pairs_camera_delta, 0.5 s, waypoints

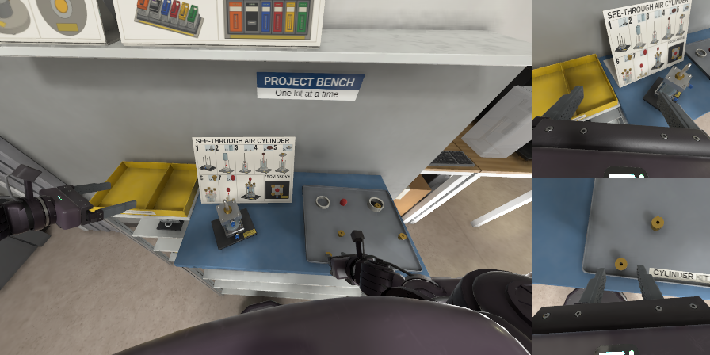R 234 266 594, -5 19 98, 99 -8 7, 46. L -405 48 482, 42 -16 89, 86 39 -33, 110. Base. Camera 708, 0 -65 -76

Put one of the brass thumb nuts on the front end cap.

R: position x=-4 y=+18 z=+56 rotation rx=+0.0 ry=+0.3 rz=+0.2 | L: position x=+0 y=+0 z=+0 | base forward=+0 left=+0 turn_left=+0.0
